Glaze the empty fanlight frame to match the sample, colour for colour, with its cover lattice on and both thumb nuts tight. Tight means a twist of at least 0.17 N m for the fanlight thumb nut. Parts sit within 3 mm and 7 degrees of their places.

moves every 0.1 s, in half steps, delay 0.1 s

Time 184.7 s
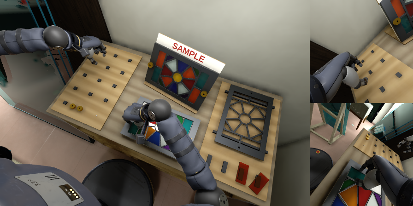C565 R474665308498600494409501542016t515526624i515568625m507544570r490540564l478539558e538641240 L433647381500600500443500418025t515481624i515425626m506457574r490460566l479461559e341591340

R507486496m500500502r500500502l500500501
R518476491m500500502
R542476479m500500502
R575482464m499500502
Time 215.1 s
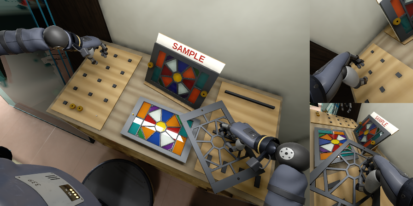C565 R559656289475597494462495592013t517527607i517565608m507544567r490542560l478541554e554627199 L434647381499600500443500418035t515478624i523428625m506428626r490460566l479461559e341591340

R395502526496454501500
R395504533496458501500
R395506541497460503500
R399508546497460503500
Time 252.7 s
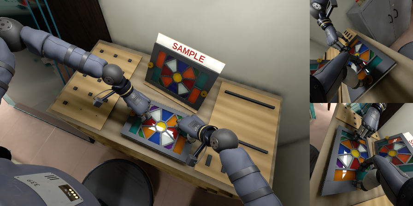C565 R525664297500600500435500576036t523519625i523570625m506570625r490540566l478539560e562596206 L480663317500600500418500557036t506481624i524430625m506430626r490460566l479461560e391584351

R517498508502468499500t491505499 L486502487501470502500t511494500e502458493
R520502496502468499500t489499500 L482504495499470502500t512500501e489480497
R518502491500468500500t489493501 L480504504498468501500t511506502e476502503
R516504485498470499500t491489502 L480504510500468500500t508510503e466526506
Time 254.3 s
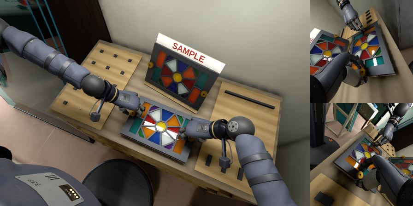C565 R532663292500600500405500532031t515524625i523570625m506570625r490540566l478539560e562598212 L472663320500600500400500506031t515476625i524430625m506430626r490460566l479461560e381583351

R497502503 L502502499
R491502505 L510502499
R485500504500498500500 L516500499500498500500
R484500496501488502500 L515500508500488500500
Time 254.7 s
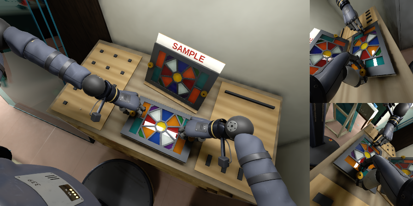C565 R531664293500600500405500532031t515524625i523570625m506570625r490540566l478539560e562598212 L473664320500600500400500506030t515476625i524430625m506430626r490460566l479461560e382583351

R484500488501476502500 L511500518500476500500t500497499
R482500487500470500500t501506499 L512500519499470498500t499494499
R478500490500468500500t502508498 L515500516501468498500t499491499
R477500494500468500500t502511498 L518500511502468499500t499488498
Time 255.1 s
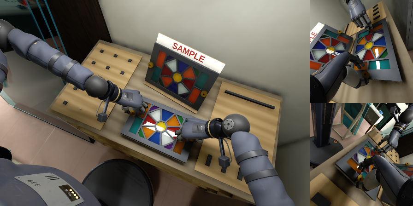C565 R529663291500600500402500518038t514517625i523570625m506570625r490540566l478539560e562599214 L476664322500600499400500492038t515484625i524430625m506430626r490460566l479461560e383586352

R479500498499468502500t500514498e497498532 L518498505500470500500t501487498
R483500505499468502500t497516498e495498541 L518498497499470498500t504486498
R485500513500468500500t494515497e494500543 L514500490499468498500t508487499
R492500517502466499500t491512498e493500546 L508500483500468500500t510491499
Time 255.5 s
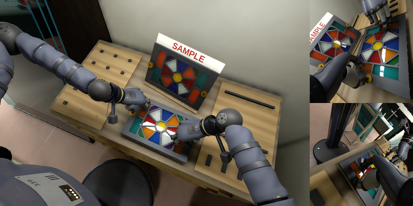C565 R525664290500600499400500496033t523521625i523570625m506570625r490540566l478539560e561599220 L479663324500600500405500469030t507476623i524430625m506430626r490460566l479461560e387590352

R499498519502466501500t490510498 L499502482500468500500t510498500
R509498516501468502500t488501500 L490504488500468500500t508504501e524512497
R515502510500468500500t491495501 L485502492500468500500t504507502e516504499
R521502502500468500500t493491502 L481502493500470500500t501510503
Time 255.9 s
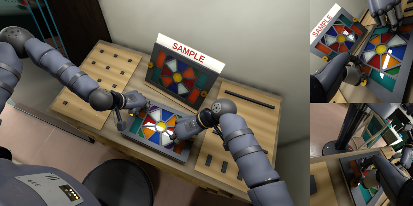C565 R525663293499600500404499473017t516537621i523570625m506570625r490540566l478539560e559599228 L479663322500600500415500448019t519464622i524430625m506430626r490460566l479461560e392593352

R521500494500468500500t497490502 L480502495500470500500t498512503
R519500488499468498500t500489502 L476504503501468502500t495513503
R516500485499470498500t504489502 L476504509501468502500t493512502
R515500481500470500500t507492502 L480502516501470502500t491509501
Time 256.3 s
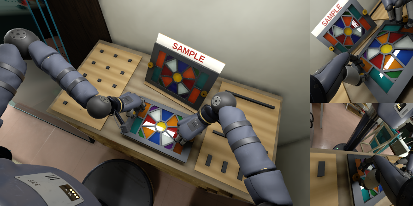C565 R529663292500600501413500450026t506529623i523570625m506570625r490540566l478539560e558599233 L476663321501600500429500430027t524472624i524430625m506430626r490460566l479461560e395595351

R510500478500470500500t510496502 L485500519500470500500t490504500
R504502478498470499500t510500501 L492500521500470500500t492499499e512500497
R498502478498468499500t509504500 L497500520501470502500t496496499
R494502479500468500500t507507500 L503500518501470502500t498494499
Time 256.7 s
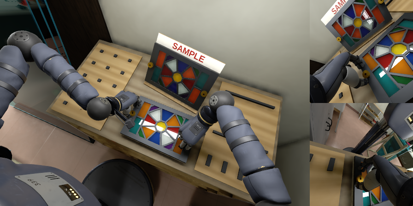C565 R531664289500600500426500432039t512516625i523570625m506570625r490540566l478539560e558599233 L472664325500600500447500415038t513483625i524430625m506430626r490460566l479461560e396597351

R488500481500470500500t504510499 L506500515500468500500t501493499
R484500488498470501500t500512499 L509498510500468500500t504493499
R482500497498468501500t497513498 L514498504500470500500t507492500
R483500505501468502500t495511498e491496528 L516498499501470498500t510491500
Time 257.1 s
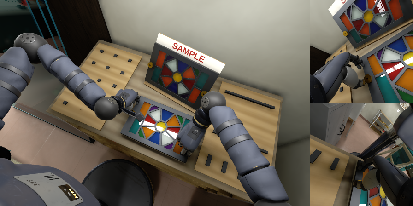C565 R530664285501600500443501418036t524519625i523570625m506570625r490540566l478539560e558598235 L472664328499600500468499405036t506481624i524430625m506430626r490460566l479461560e400598350

R485500513501468502500t493508499e490492530 L517498493501468498500t514491500e543508490
R495500518501466502500t490500500 L514500485499468498500t516493501e546506487
R504502522501466502500t488494502 L510502478498468501500t517499502e544500487
R512504519500468500500t487488503e488486531 L501504475498470501500t516508503e542492486
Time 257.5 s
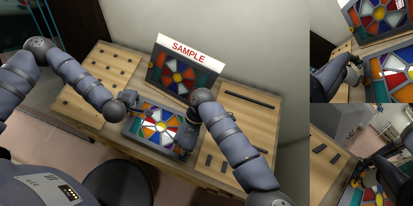C565 R527663286500600500464500407016t523538621i523570625m506570625r490540566l478539560e556597240 L474663328501600500490500401019t508464621i524430625m506430626r490460566l479461560e408600348

R515504516500468500500t489482504e489478528 L491504478501470502500t510514503e538486487
R519504515502470499500t493477505e491482519 L485504484501468502500t504516503e531480491
R523504514502472499500t499475505e495490512 L482504487498470501500t499515503e524480491
R523502514499482498500t503480503 L483504486498482501500t495511502e512482497
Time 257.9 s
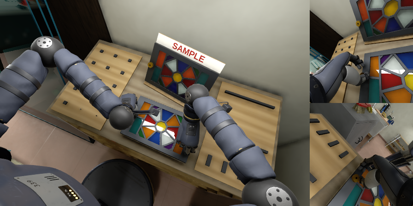C565 R530663289499600500487500401021t505533622i523570625m506570625r490540566l478539560e554594245 L473663323501600501513500401025t527471623i524430625m506430626r490460566l479461560e415597346

R516500512t507490501 L489500484t493506501e513484494
R503498510t507504500 L500498485t492503500
R494498508t506509499 L508496491t494501500
R493498506 L510498497t495497499
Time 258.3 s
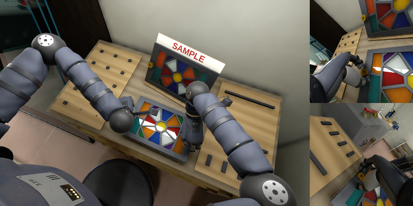C565 R533664292500600500495500400040t512515625i523570625m506570625r490540566l478539560e553594247 L471664320500600500521500402036t520482625i524430625m506430626r490460566l479461560e418594345

Lt497495499
Lt498495500
Rt500501500 Lt499497500
Lt500498500
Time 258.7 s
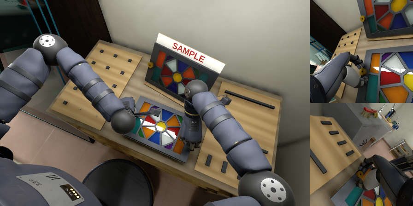C565 R533663293500600500495500400031t515523624i523570625m506570625r490540566l478539560e552594247 L472664320500600500521500402032t515478624i524430625m506430626r490460566l479461560e419594345

Le492524502
Le488548501
Le485558500
Rm500499500 Lt500499500i500501500m500502500e491550496
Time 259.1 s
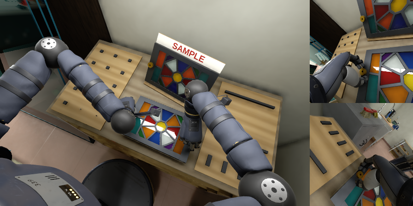C565 R533663293500600500495500400031t515524624i523570625m506570625r490540566l478539560e552593248 L472663320500600500521500402030t515476625i524430625m506430626r490460566l479461560e418599345

R500500500500502500500t500504500i500496500m500495500 L500500500500502500500t500495500i500505500m500506500
R499500498501506502500 L500500500500506500500t500495500i500505500
R498500499501514502500t500504500i500496500m500495500 L500500500502514499500t500495500i500506500m500506500
R498498501500522500500t500503500i500496500m500495500 L499500498502522499500t500495500i500506500m500506500
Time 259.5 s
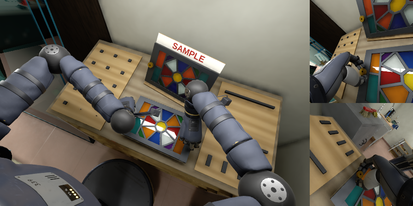C565 R532664292500600500493500400025t515527624i523567625m506566625r490540566l478539560e552593247 L472664320500600499519499402023t515472625i524434626m506435626r490460566l479461560e416605345

R500498500499546498500t500501500i500496500m500495500 L499500498500546500500t500500499i500506500m500506500
R500500500500578500500t500498500i500496500m500499500e513508473 L500500500498580501500t500498500i500501500m500502499
R500500500500600500500t500501500i500501500m500498499 L500500500498600501500t500491497i499503498m500505497r500500499l500500499
R500500500502606499500t501508498i499498499m499495498r500500499l501500499 L499500498500606500500t501482495i498506497m500507496r500500497l500500497
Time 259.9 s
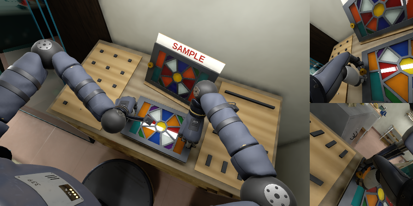C565 R532664292500600500459500409020t515528624i524563625m507563626r490540566l478539560e554595244 L472664320500600500483500401018t516472625i524439626m506438626r490460566l479461560e409600348

R500500500502606499500t502516496i499494498m499492497r500500497l501500497e525506428 L499500498499606498500t501479493i498508497m500509496l501500497e404462520
R499500498501606502500t502518495i499492498m499491496 L499498498499606498500r500500497
R499500498501604502500m500491496r500500497l501500497e522496410 L499498498499604498500t500481494r500500497l501499497
R499500498501602502500t502517495i499492498r500500497l501500497 L499500498498602501500t500482494i499509497m500510496
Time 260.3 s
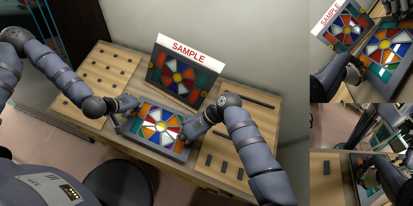C565 R532664293500600500406500466017t515530624i523562625m506561625r490540564l479539557e559597230 L472664320499600500418499443016t516469624i523439625m506438625r490460563l479461557e389592352

R499498498502588499500 L499498498498588499500r500500497l500500498e468440497
R499498498502564499500t503518495r500500497l500500498 L499498498498564499500r500499497l500500498
R498500499502546501500l500500498 L499498498498548499500
R498500499502540501500r500501497l500500498 L499498498498542499500t500485495i499506498m500509496r500499497l500499498
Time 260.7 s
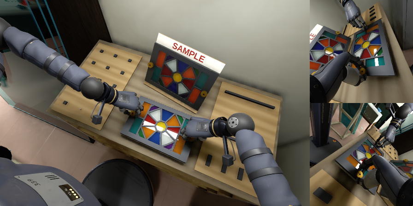C565 R533664293500600500404500529016t514530624i524562625m506561625r490540560l479539554e562595214 L472664320499600500400499503016t515469624i524439625m506438626r490460559l479460554e382581351

R497498497500540500500 L499498498500540500500t500487496e522458491
R497498497500542500500 L500498500502540499500i499505499m500508497r500499498e512488497
R498500499500542500500r499501498l500501499 L500498500500542500500l500499499e493536506
R496500499500544500500 L499498498500546500500m500507497r500499499e482568511
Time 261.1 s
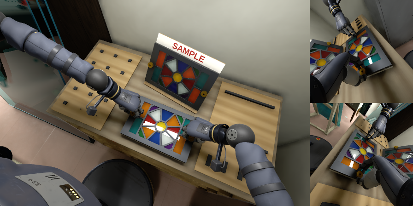C565 R533664293499600500418500557016t514530624i524562625m506561625r490541558l479539552e562595206 L472664320500600500405499533016t515470624i524439625m506438625r490459557l479460552e385574350

R496500499499544498500e500482473 L499498498499546498500t501484496i498506498m500508497r499498499l500499499e484576509
R498500499499544498500 L499498498499546498500t501486496i499505498m500507497e489572505
R498500499500550500500t504518494r500502499l500501499 L499498498500552500500t501484495i499506498m499508497e507566502
R498500499502556499500e498486478 L499498498500558500500t501482494i499507498m499509496
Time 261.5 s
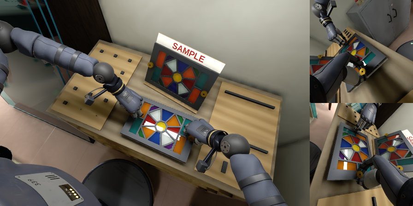C565 R533664293500600499441500580016t514530624i524561625m506561625r490542556l479540552e562592201 L472664320500600500421500562016t516470624i524439625m506438626r490457556l478458551e382589352

R495500497500560500500 L499498498500562500500t500484495i499506498m500508497
R496500499500562500500e498512486 L500498500500564500500t500482494i498507498m500509496e525510499
R496500499499566498500 L499498498500568500500t500481494
R496500499499570498500 L499498498501570502500t500483495
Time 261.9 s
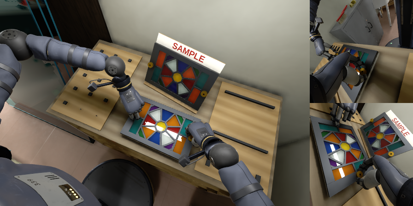C565 R533664293499600499481500598016t514530624i524561625m506560625r490543556l478541551e561592196 L472664320501600500456500590016t516470624i524439625m506438626r490457556l478458551e388596352

R496500501499576498500e499556511 L500498500501576502500t500482494
R496498501501586498500 L500498500500588500500t500481494
R498498501502584499500 L500498500500584500500
R497498503501550498500 L500498500502550499500
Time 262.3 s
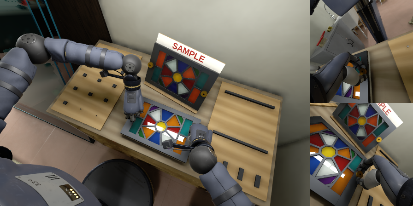C565 R533664292499600500537501593016t514530624i524562625m506561625r490543556l478541551e561601199 L472664320500600499512501599016t516470624i523439625m506439625r490457556l478458551e403599350

R497498503499518498500
R497498503499502498500 L499498498502502501500
hold
Rt503512497i499495498m500495498 Lt499488496i499505498m500506497
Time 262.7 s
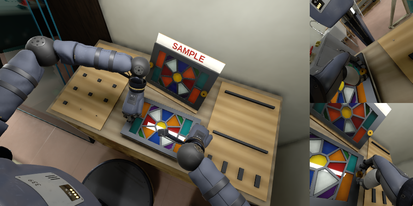C565 R533664292499600500558500582016t514530624i524562625m506561625r490543556l478541551e561603203 L472664320500600500534500594016t516470624i523439625m506439625r490457556l478458551e408600348

R497498503500494500500t501503500i500499500m500499500 L499498498500496500500t500497499i500501499m500501499
R497498503500480500500t500499500i500501500m500501500 L499498498500482500500t500501500i500499500m500499500
R496498501499448498500t500498500i500503500m500503500 L500498500502448499500t500502500i500497500m500497500e458492512
R498500499499418498500t500497500i500504500m500503500e497474453 L498500501502420499500t500502500i500496500m500496500
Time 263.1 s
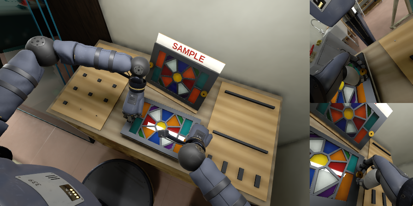C565 R532664293499600500552500585019t513528624i524562625m506562625r490543556l478541551e561603202 L472664320500600499529501596019t517472625i524438625m506438625r490457556l478458551e407600349

R499500498500414500500t500496500i500506500m500506500r500499501l500500501 L498500501500416500500t500504500i500494500m500494500r500501501l500500501
R500498500500424500500t501498500m500506500r500498504 L498500501500422500500t499504500i500494500m500495500r500502504l500502504
R502500499500430500500t501499500m500504500r500499503l500499504 L498500501500428500500i500497500r500501503l500501503
R502500499502430501500t501500500r500498506l501497505 L500500500499430498500t499500500i500499500r500502506l501502505e441484505
